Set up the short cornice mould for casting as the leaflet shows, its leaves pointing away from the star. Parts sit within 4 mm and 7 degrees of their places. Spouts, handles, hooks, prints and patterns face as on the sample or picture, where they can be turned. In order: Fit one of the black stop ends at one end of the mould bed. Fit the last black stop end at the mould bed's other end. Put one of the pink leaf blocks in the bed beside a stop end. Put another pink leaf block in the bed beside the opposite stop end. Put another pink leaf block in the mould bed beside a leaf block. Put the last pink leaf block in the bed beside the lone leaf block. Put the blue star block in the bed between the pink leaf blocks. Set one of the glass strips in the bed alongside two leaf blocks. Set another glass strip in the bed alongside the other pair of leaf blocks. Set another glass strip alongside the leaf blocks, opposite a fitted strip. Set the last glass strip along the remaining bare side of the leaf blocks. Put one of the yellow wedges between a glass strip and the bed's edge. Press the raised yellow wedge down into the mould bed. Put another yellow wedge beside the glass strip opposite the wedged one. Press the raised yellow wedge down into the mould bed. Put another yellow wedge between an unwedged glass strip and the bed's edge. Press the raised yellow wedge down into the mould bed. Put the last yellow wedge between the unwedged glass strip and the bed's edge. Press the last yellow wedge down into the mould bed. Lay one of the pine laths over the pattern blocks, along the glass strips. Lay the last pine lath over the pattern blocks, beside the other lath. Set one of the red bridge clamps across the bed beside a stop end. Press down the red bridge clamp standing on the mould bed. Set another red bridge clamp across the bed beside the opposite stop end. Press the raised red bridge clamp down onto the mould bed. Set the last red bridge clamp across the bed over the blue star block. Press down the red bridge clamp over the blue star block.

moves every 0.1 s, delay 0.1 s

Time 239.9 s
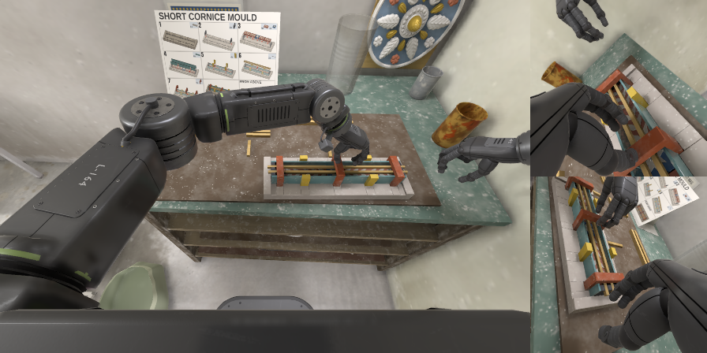C556 R608604320500600500430500571029t512518605i520560605m505560605r492534555l482534549e630555231 L554613337502600500400502501029t512481604i520440605m506440605r491466555l481467549e461562311 E500556

L500514499
L499517499l500500501e503507498
L499515500t499501500
hold
hold
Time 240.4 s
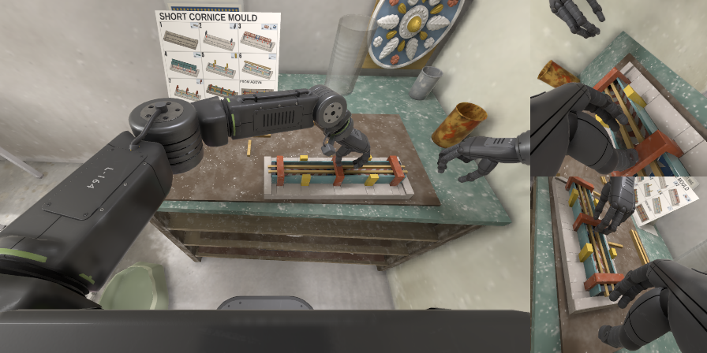C556 R608604320500600500430500571029t512518605i520560605m505560605r492534555l482534549e630555232 L556616337502600501400502501029t512481604i520440605m506440605r492466555l482467550e464564311 E500556

hold
L499500500
R500499500 L497489499
L492475497
L484462494
